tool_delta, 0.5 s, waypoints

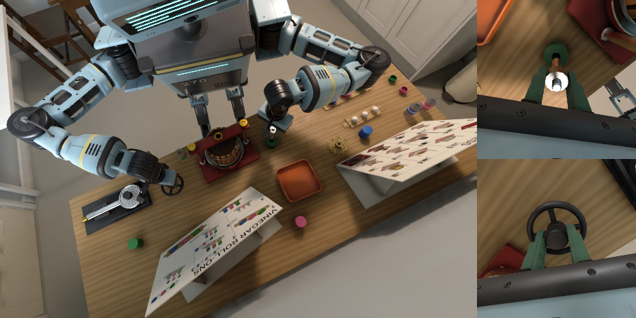R -325 774 197, 0 100 0, -99 0 14, 31. L 68 733 384, -1 100 0, -79 0 62, 29. Base. Camera 851, -8 93 35, 100 9 0

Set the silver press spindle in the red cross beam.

R506466437500500459469 L527501449500500452472 B500500500
